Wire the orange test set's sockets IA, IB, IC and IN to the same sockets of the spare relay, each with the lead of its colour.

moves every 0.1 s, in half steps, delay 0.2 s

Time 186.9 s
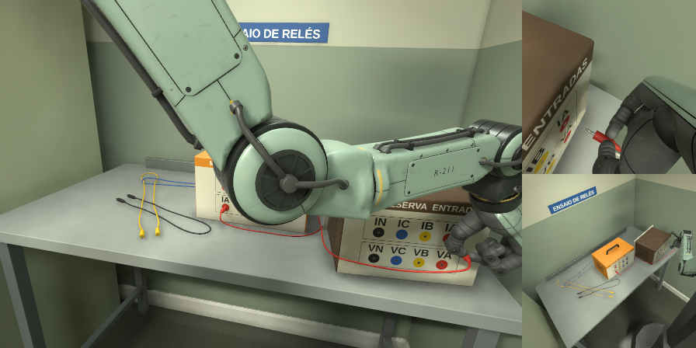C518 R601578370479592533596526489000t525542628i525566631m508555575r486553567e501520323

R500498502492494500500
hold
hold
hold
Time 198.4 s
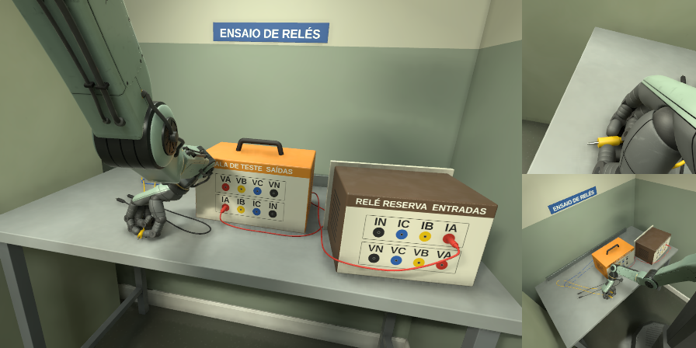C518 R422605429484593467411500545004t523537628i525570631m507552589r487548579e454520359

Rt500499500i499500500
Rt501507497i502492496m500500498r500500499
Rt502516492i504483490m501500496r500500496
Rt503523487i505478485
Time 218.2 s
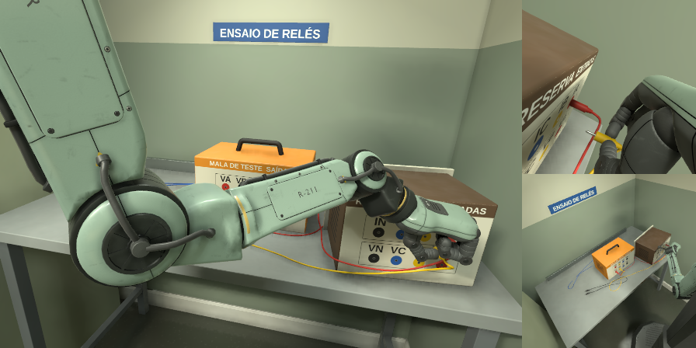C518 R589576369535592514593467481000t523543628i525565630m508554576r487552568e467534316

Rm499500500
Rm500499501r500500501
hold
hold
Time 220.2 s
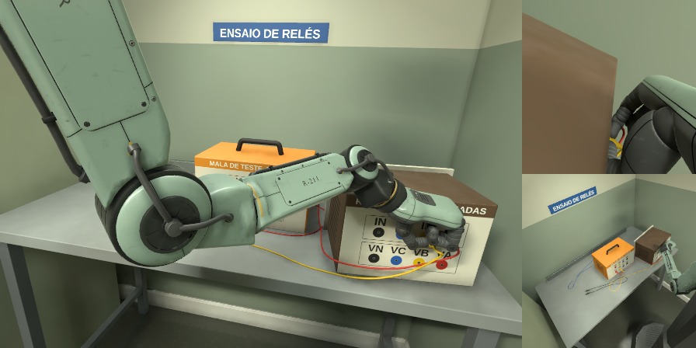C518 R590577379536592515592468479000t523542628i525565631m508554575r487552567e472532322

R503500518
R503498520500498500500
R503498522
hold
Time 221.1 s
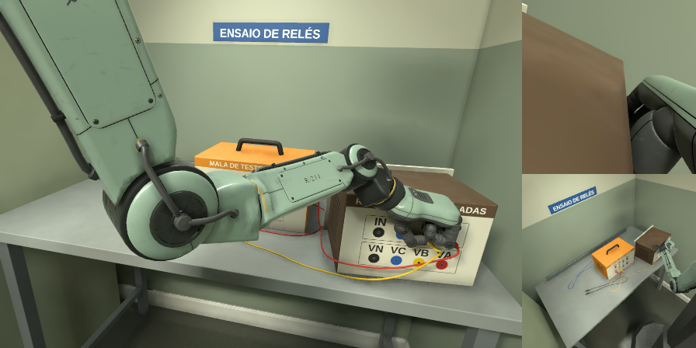C518 R591577382535592516593468480000t521543628i525566631m508554575r487552567e473531324

R495490490t500499500i500501500
R489482487
R487474477t499499499i500500499
R484468467i500501499m500500501r500500501
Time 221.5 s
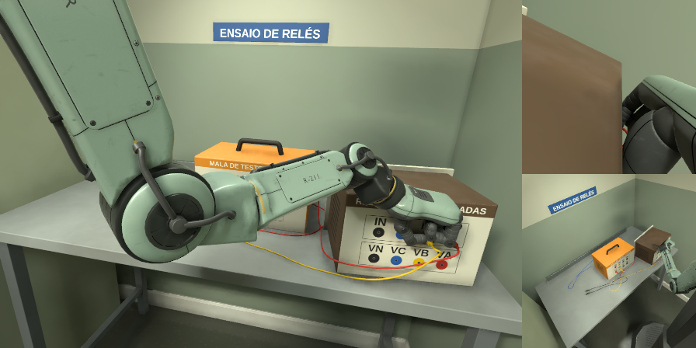C518 R590575381536592516593468480000t522542629i524567632m508554575r487552567e472532322

R485470455t500495500i499506499m500499506r500498505
R487478447t501494501i499509500m500499507r500497508
R489486455t501495501i499507500m500500507r500497508
R492492466t501499500m499500507r500499506
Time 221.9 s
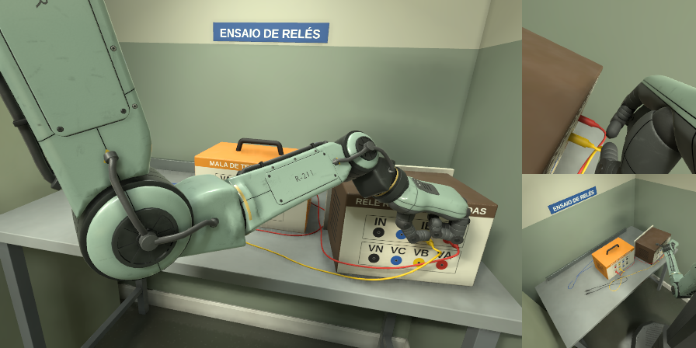C518 R587569373536592516593468480003t521539628i524570630m508553579r487550570e467534318

R497498482t500501500m499500506r500500504
R500498496t500501500m500499505r500500503
Rm500500502
Rm500500502
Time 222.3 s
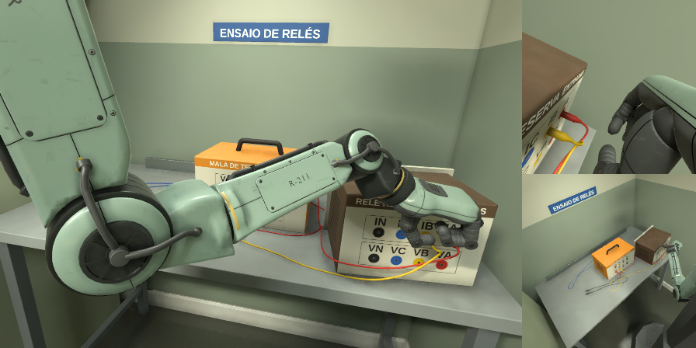C518 R585567366536592516593468480008t522537628i523576631m508553587r487549578e463535314

R502498498500502500500t500498500i500502500
R505488482504514502500t500497500i500503500
R508478463508526506500
R513466447510538507500
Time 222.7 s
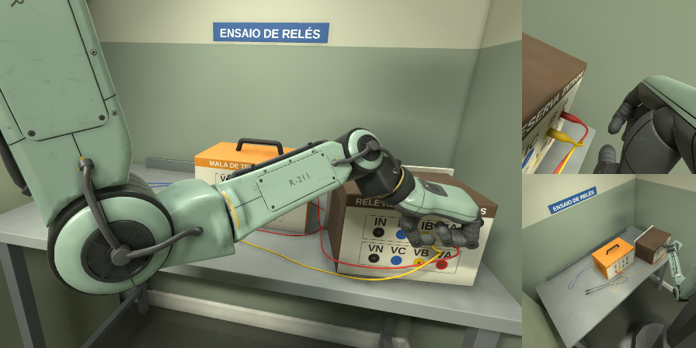C518 R585567366536592515592468478009t522536629i523577631m508553589r487548579e464535314

R516456435513548509500
R516454427515554509500
R514454427514554507500
R514454427514554507500
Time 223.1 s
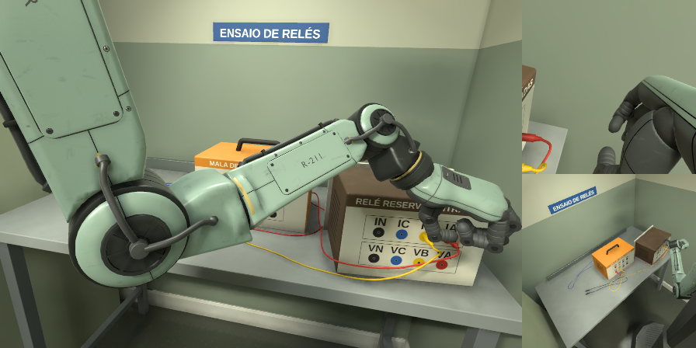C518 R588559354535593513582476448012t522534629i523579631m508553589r487548579e467534316

R514452427515554509500
R514452429515554509500
R514454431512554507500
R510458437510548507500
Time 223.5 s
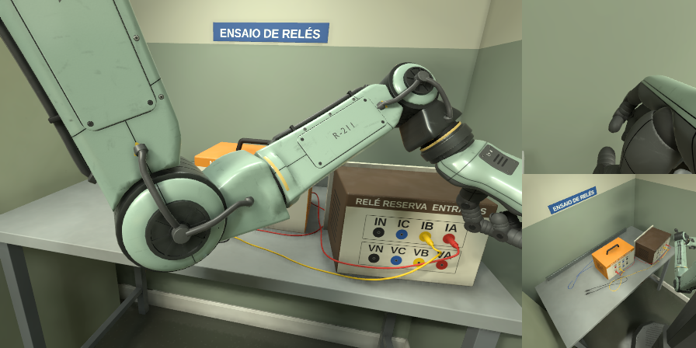C518 R591549337535593511555489418012t522534629i523579631m508553589r487548579e476531319

R509464447510540507500
R506474460508530506500
R504482472504522504500
R501490484502512502500
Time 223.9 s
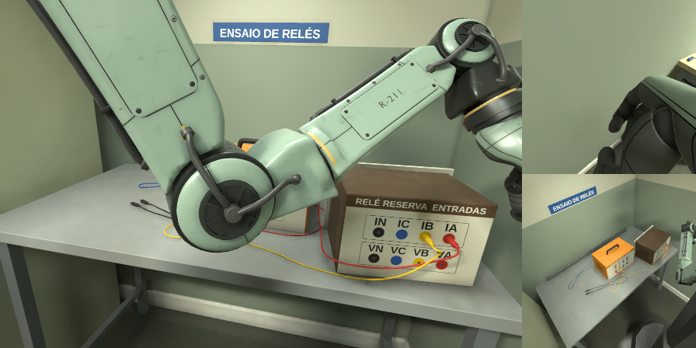C518 R593540325534594508526499403012t522534629i523579631m508553589r487548579e488527321

R502496496
R500500500
hold
hold
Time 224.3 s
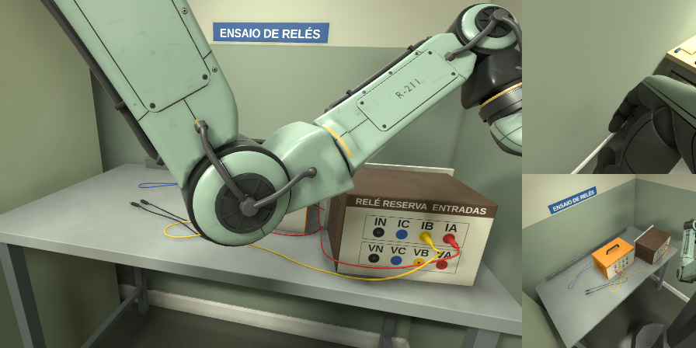C518 R593539322533594508518501402012t522534629i523579631m508553589r487548579e492525321

hold
B500500501
B500500505
B500500510
B500500516
B500500522
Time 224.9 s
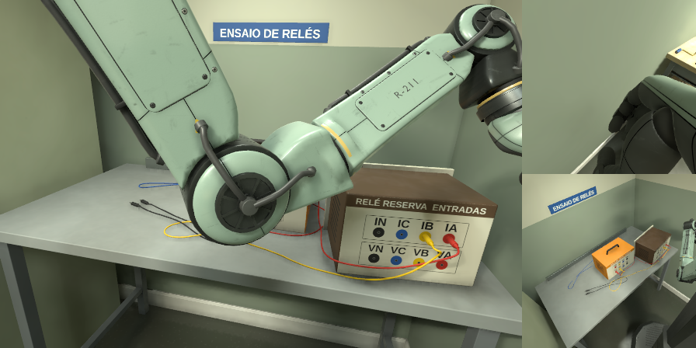C518 R593539323533594508519501402012t522534629i523579631m508553589r487548579e492525321

R500500502 B500500527
B500500531
B500500536
B500500540
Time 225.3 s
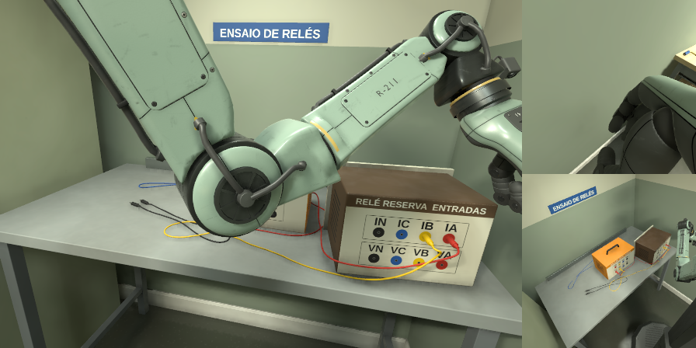C518 R591539335533594510526501403012t522534629i523579631m508553589r487548579e491525325

R498500502 B500500544
B500500548
B500500553
B500500556
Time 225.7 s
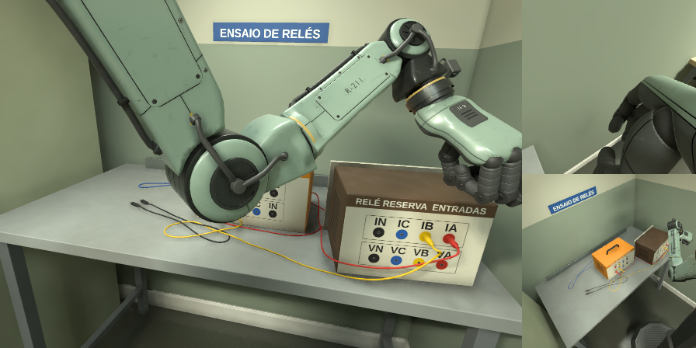C518 R584539355531594514538501408012t522534629i523579631m508553589r487548579e487525332

B500500559
B500500561
B500500564
B500500566
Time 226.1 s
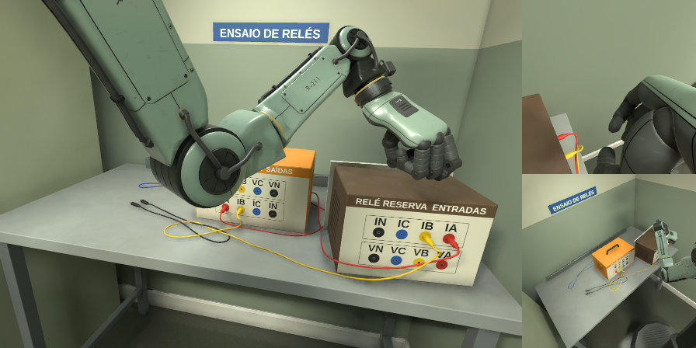C518 R572539381528594519554501416012t522534629i523579631m508553589r487548579e480525341

B500500568
B500500568
B500500569
B500500569
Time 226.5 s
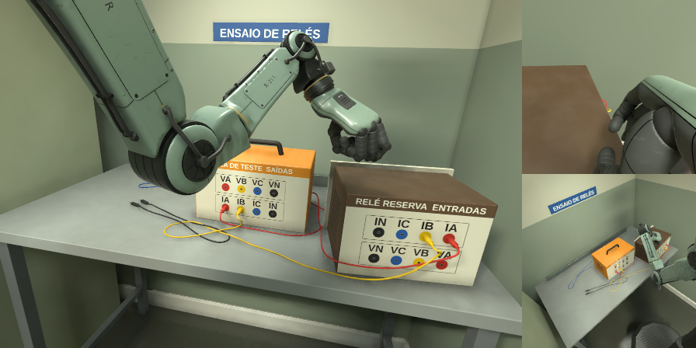C518 R552539408524594524570501428012t522534629i523579631m508553589r487548579e470525350

B500500569
B500500569
B500500568
B500500566
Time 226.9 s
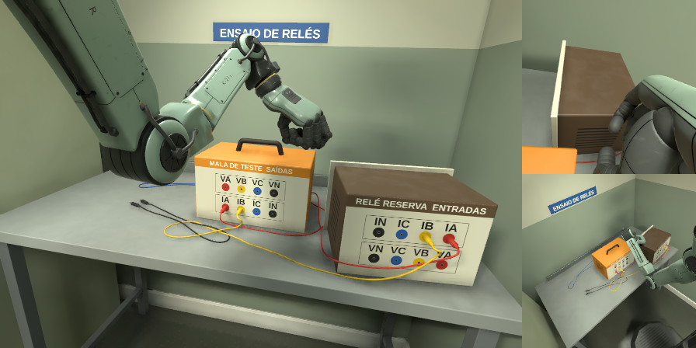C518 R525539432518594529583501445012t522534629i523579631m508553589r487548579e458525358

B500500564
B500500562
B500500560
B500500557
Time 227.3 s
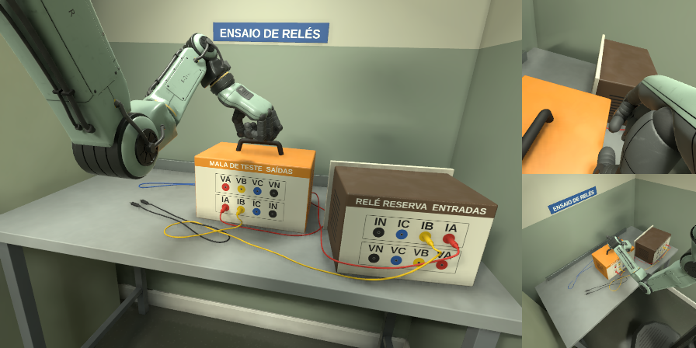C518 R496539448512594532593501463012t522534629i523579631m508553589r487548579e445525362

B500500554
B500500550
B500500546
B500500542
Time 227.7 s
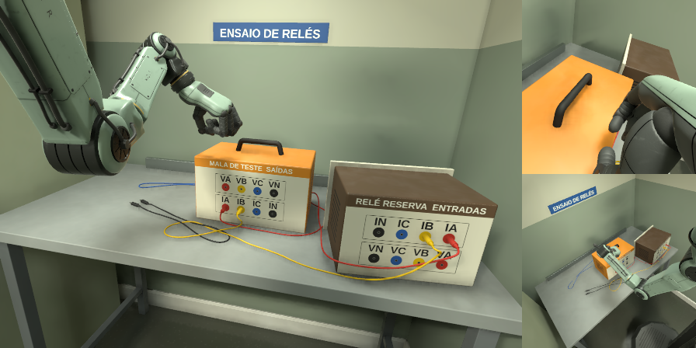C518 R469539457506594533598501479012t522534629i523579631m508553589r487548579e433525363

B500500537
B500500532
R502500500 B500500528
B500500523
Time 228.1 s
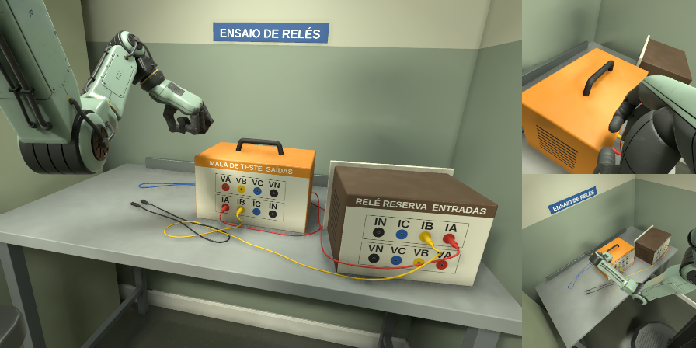C518 R449539461502594534600501492012t522534629i523579631m508553589r487548579e425525363

B500500517
R502498500 B500500512
B500500507
R502500500 B501500503
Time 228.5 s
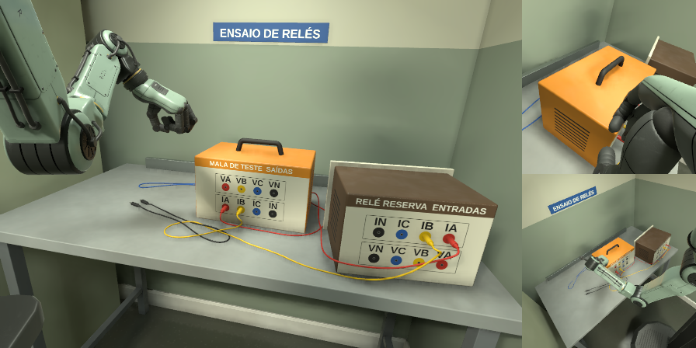C518 R439539461500594534600501498012t522534629i523579631m508553589r487548579e420525363

B506500500
B514500500
B522500500
B530500500
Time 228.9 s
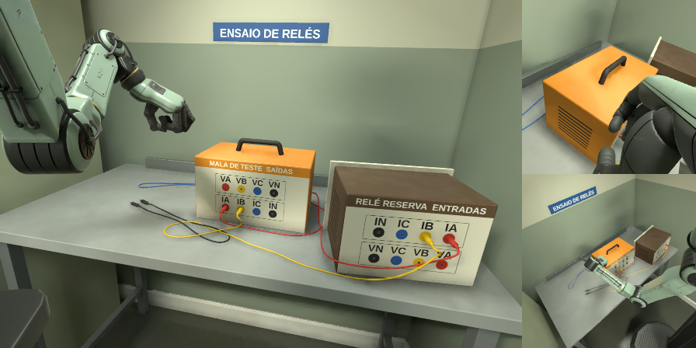C518 R438538463499594534600501499012t522534629i523579631m508553589r487548579e419525363

B537500500
B543500500
B548500500
B553500500
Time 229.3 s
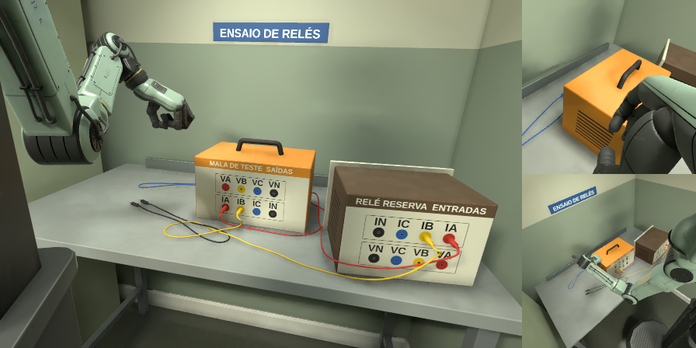C518 R434539477499594534600501499012t522534629i523579631m508553589r487548579e417525376

B557500500
B560500500
B561500501
B562500501
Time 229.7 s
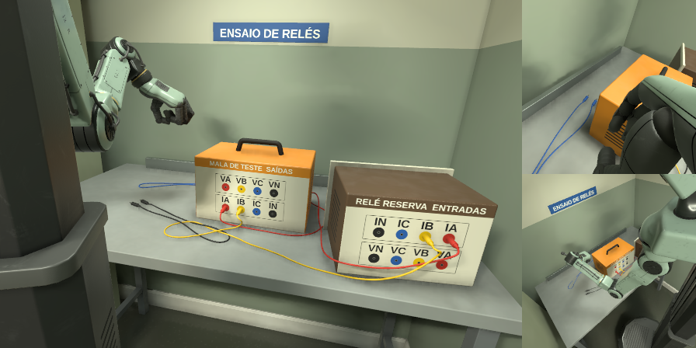C518 R429539500499594534600501499012t522534629i523579631m508553589r487548579e412525398

B561500501
B559500500
B556500500
B552500500
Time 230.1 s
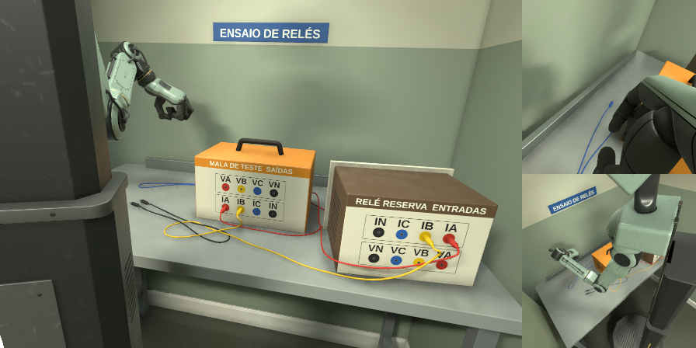C518 R423539527499594534600501499012t522534629i523579631m508553589r487548579e406525425

B547500501
B541500501
B535500500
B528500500
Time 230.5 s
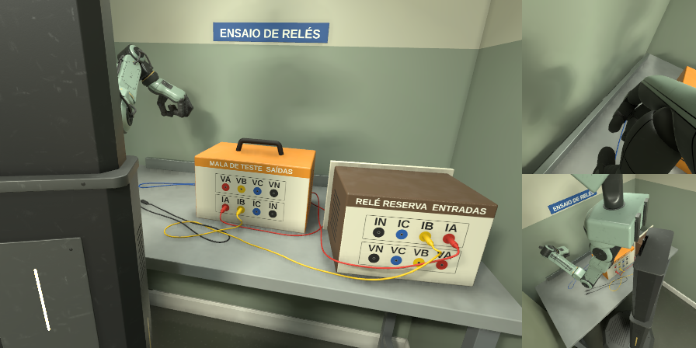C518 R419539549499594534600501500012t522534629i523579631m508553589r487548579e401525448

B520500500
B512500500
hold
hold
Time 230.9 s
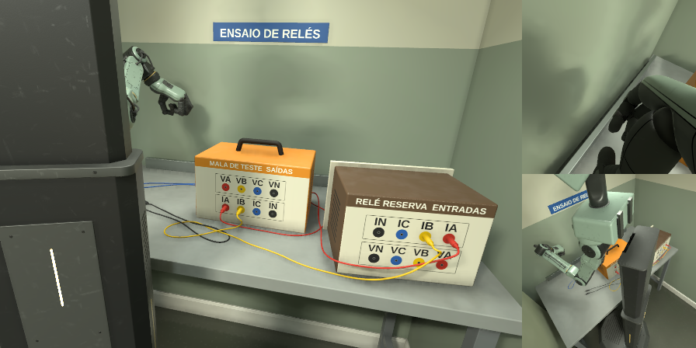C518 R416539561499594534600501500012t522534629i523579631m508553589r487548579e398525461

hold
hold
hold
hold
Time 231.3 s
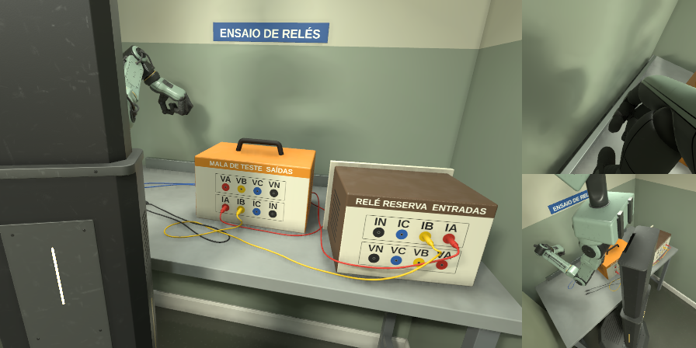C518 R416538560499594534600501500012t522534629i523579631m508553589r487548579e398525461

R500506500
R500518498e500518500
R500534498e500536500
R500546500e500544498
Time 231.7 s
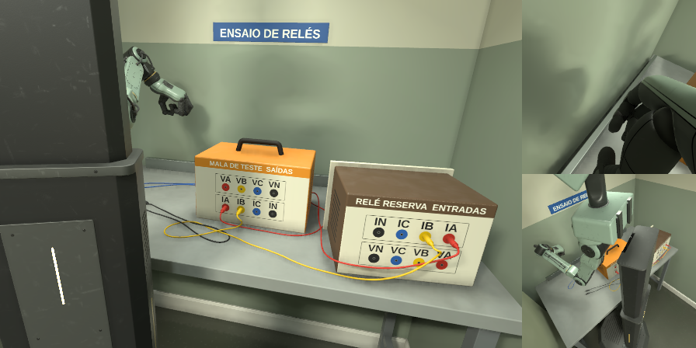C518 R416540561499594534600501500012t522534629i523579631m508553589r487548579e398525461

R500550502e500542498
R500546500e500542498
R500540500e500540500
R500532500e500538502
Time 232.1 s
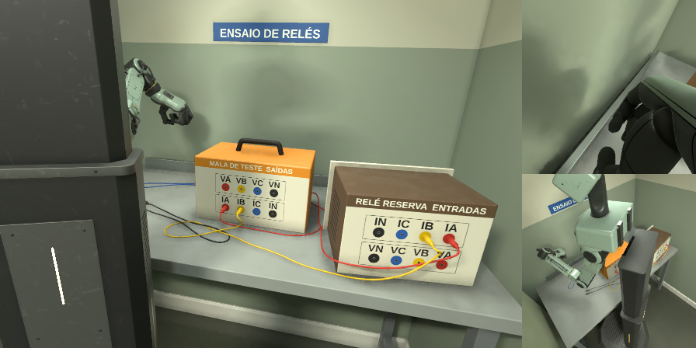C518 R416551560499594534600501500012t522534629i523579631m508553589r487548579e398536461

R500520500e498534506
hold
hold
hold
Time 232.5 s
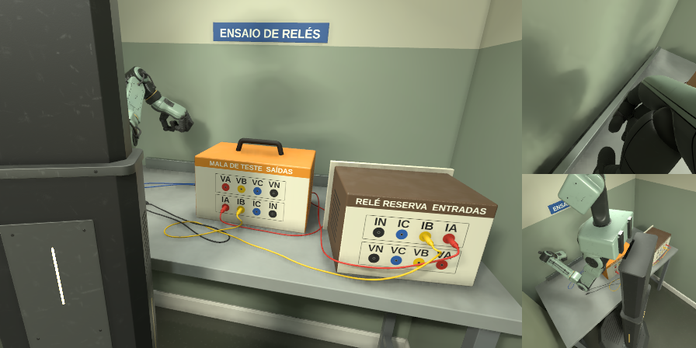C518 R416556560499594534600501500012t522534629i523579631m508553589r487548579e398542461

hold
hold
R520512495500510500500
R543524489500520500500
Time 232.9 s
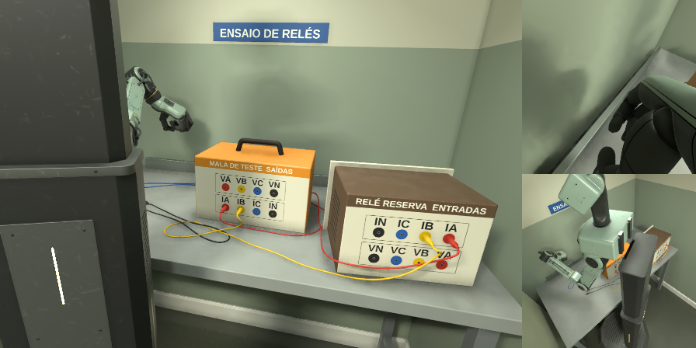C518 R416556560499594534600501500012t522534629i523579631m508553589r487548579e398543461

R563532484500528498500
R577538479500536498500
R585542477500540498500
R585542477500540496500
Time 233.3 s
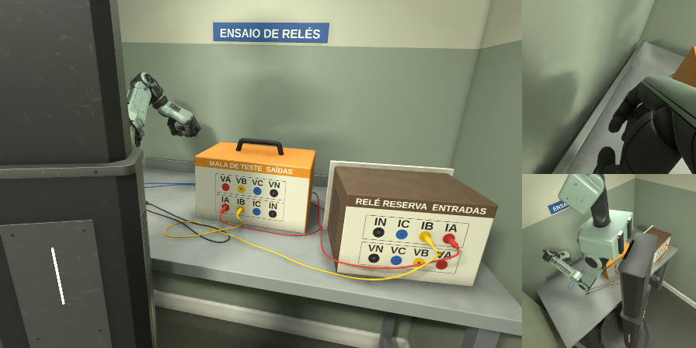C518 R427562558505594534599501483012t522534629i523579631m508553589r487548579e400543461

R583540475500540496500
R583540475500538498500
R583540475500538498500
R583540473502538496500
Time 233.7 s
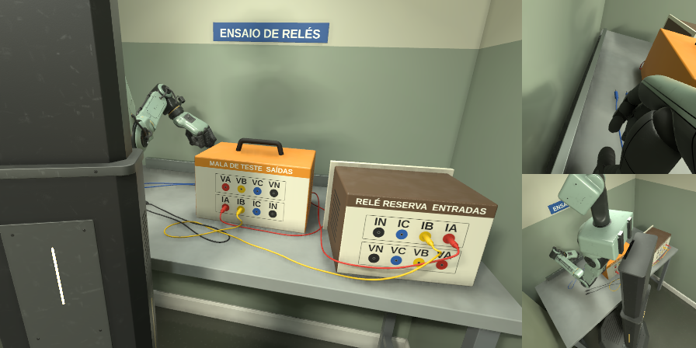C518 R446571552517594530589499454012t522534629i523579631m508553589r487548579e405542462

R583540473502538496500
R582540471502538496500
R580538465502538496500
R580538461502536498500
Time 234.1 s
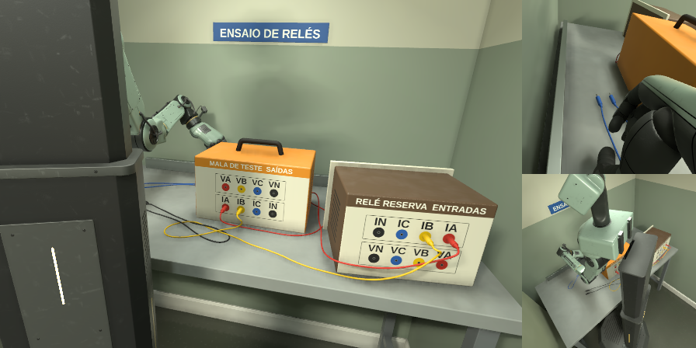C518 R468581545528593524569498428012t522534629i523579631m508553589r487548579e414540466

R578538457504534498500
R575536455504534496500
R564530458504530496500
R552526463504524498500
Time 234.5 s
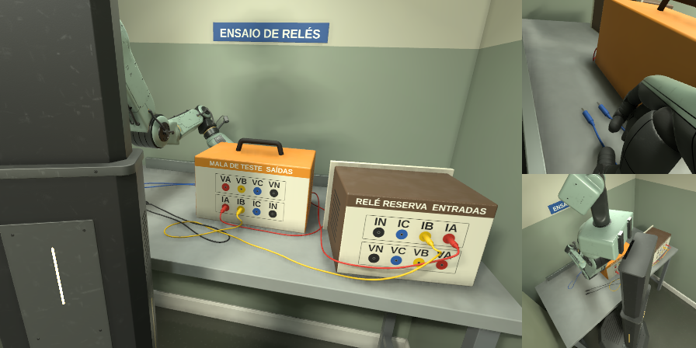C518 R483589536535592519550499413012t522534629i523579631m508553589r487548579e419538468

R538520470502518498500
R527512478502514498500
R513506489
hold
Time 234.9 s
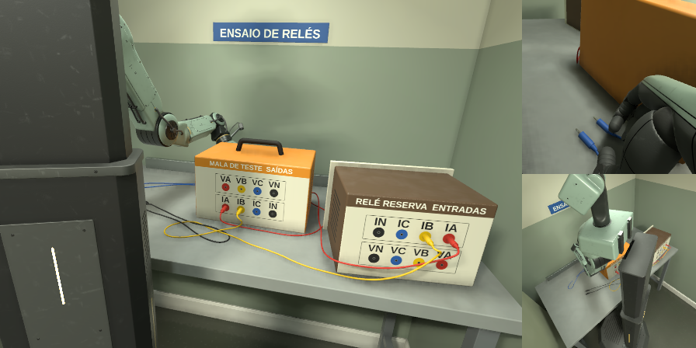C518 R494594529539591514534500406012t522534629i523579631m508553589r487548579e425537468

hold
hold
R512510505
R527522510
R531528510498502500500
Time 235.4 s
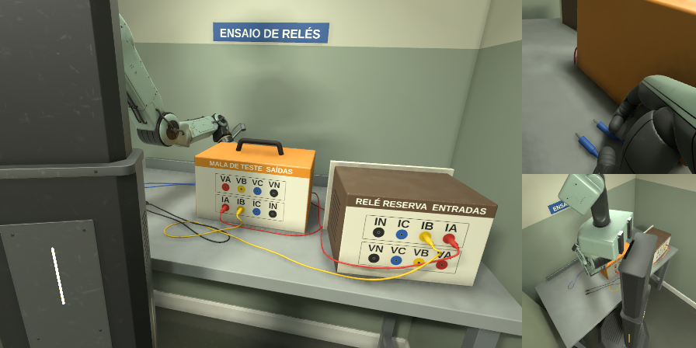C518 R495594528540591514532500405012t522534629i523579631m508553589r487548579e426537468

R527528510
R516526505
R504524500
R500520500
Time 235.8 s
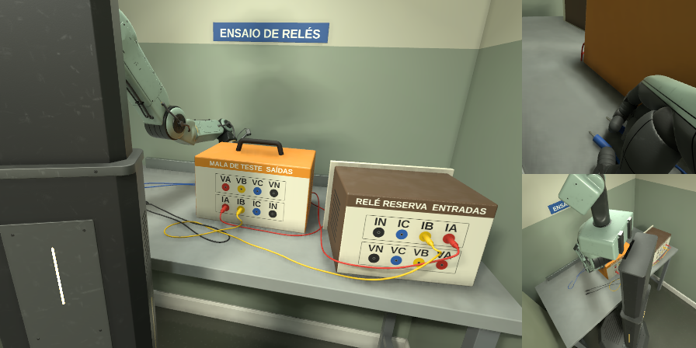C518 R501600530540591513531499405012t522534629i523579631m508553589r487548579e431532474

R498518500
hold
hold
R500516498i498500501
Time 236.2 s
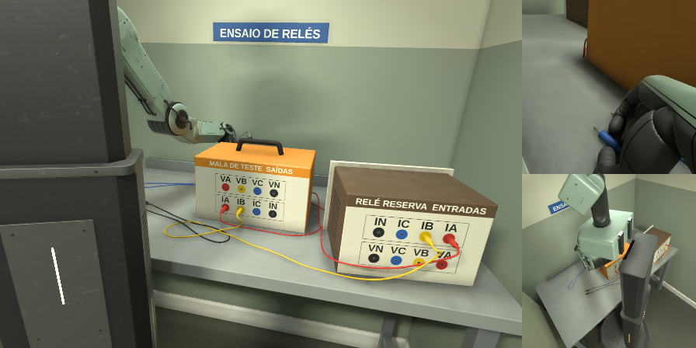C518 R502603530541590512531499405012t522534629i524578630m508553589r487548579e432530476

hold
hold
R496516502t500502500i499500501
R494516504t500505500i500496501
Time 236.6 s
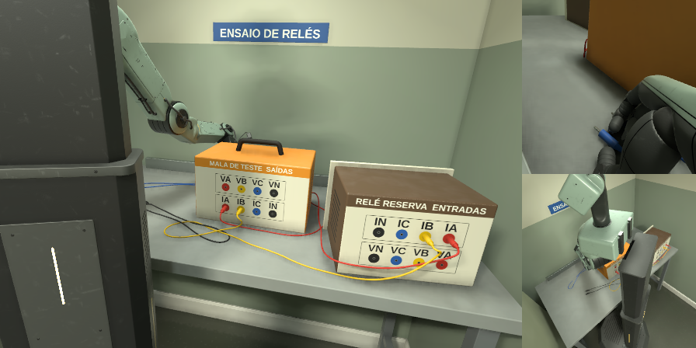C518 R502603530541590512532498405012t522534629i524577630m508553589r487548579e432529477

R496514502
Ri501495500
Ri501495500
Ri501495500
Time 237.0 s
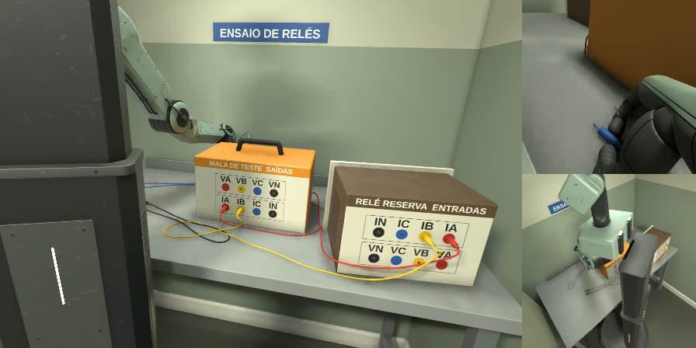C518 R501604531540591512532499405007t523538628i524574631m508553589r487548579e432529477

Rt499502501i500495500
Rt500503501i500498500
Rt500504498i501495497
Rt501513493i503487491m500500497r500500497
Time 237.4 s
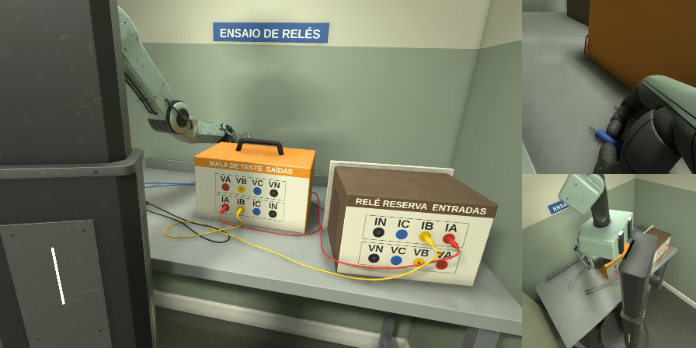C518 R501604531540591513532499405003t523539628i525569631m508553589r487548579e432529477

Rt502521488i504479486m500500496r500500496
Rt503521488i504480487m500500496
R500498500t504523488i504478486m500500496r500500497
R500490498m500500496r500500497
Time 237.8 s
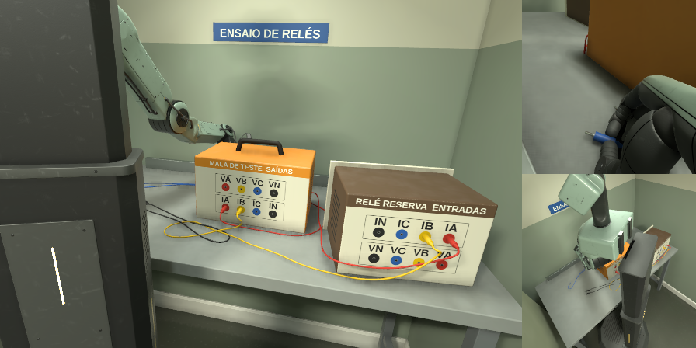C518 R501605531540591512531499405000t522542627i526567629m508553587r487548577e432529477

R500478500t503521489i504480487m500500496r500500497
R500466500t503517491i504483490m500500496r500501497
R481466509502496500500t503512493i503487492m500500496r500501497
R449474523502488498500t502509495i502490494r500501497
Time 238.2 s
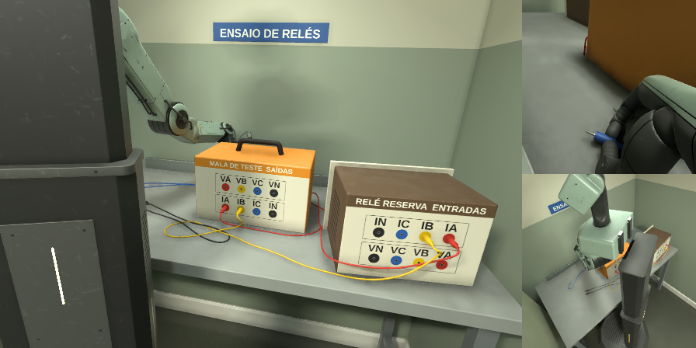C518 R501602531540591513531500405000t522543628i525566630m508553582r487548573e432530476

R424478533502480496500t503512494i503488493m500500497r500501497
R408480532498478496500t502515492i503486491m500501497r500501497
R401480524496476496500t503517491i502483489r500501498
R401480514494474498500t504520488i499482488r500502499
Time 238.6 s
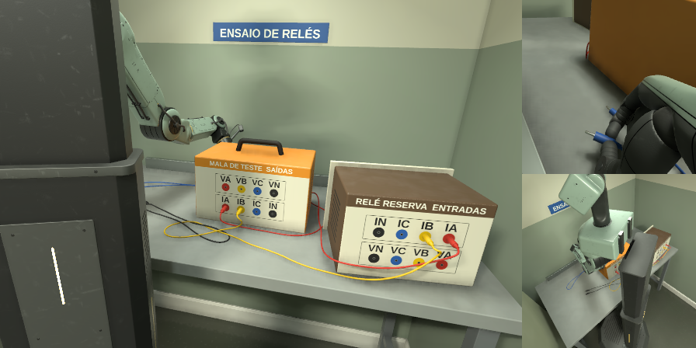C518 R492596536540590518540500408000t523542628i526566630m508553578r487550570e425534472

R400482500492474498500t505522487i503480486
R399484488492476498500t504523486i504479485
R399488478492474498500
R400490472494472498500
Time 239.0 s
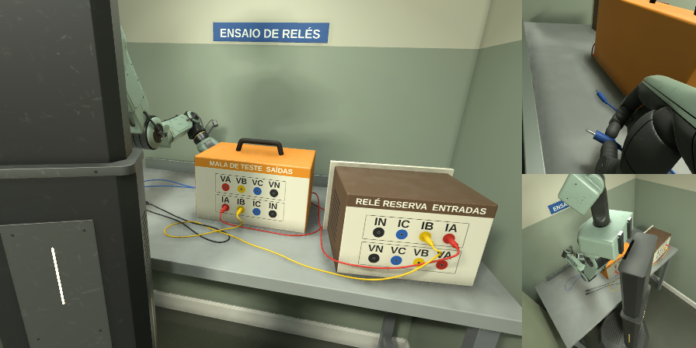C518 R469591539538590521556495418000t522543628i525565630m508554575r487552568e413540466

R402492466496470498500
R402492464496468496500
R402494464498466496500
R404496464498466498500
